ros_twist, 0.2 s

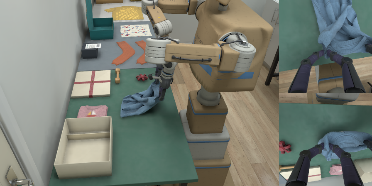R 284 -96 913, 16 14 -98, -2 99 14, 1, tips 0 -7 147, 0 10 148. L 275 49 912, 16 -12 -98, -2 -99 12, 1, tips 0 10 147, 0 -8 148. Base. Camera 393 1047 1694, -1 -80 -60, -100 2 -1

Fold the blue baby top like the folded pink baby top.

right_twist: {linear: {x: 0.044, y: -0.003, z: 0.075}, angular: {x: 0.03, y: -0.02, z: -0.01}}
right_gripper: {position: 0.000}
right_thumb: {thumb_x: 0.000, thumb_y: 0.000, thumb_z: 0.000}
right_index: {index_x: 0.000, index_y: 0.000, index_z: 0.000}
left_twist: {linear: {x: 0.043, y: 0.006, z: 0.081}, angular: {x: -0.02, y: -0.06, z: -0.04}}
left_gripper: {position: 0.000}
left_thumb: {thumb_x: 0.000, thumb_y: 0.000, thumb_z: 0.000}
left_index: {index_x: 0.000, index_y: 0.000, index_z: 0.000}
cmd_vel: {linear: {x: 0.000, y: 0.000}, angular: {z: 0.00}}
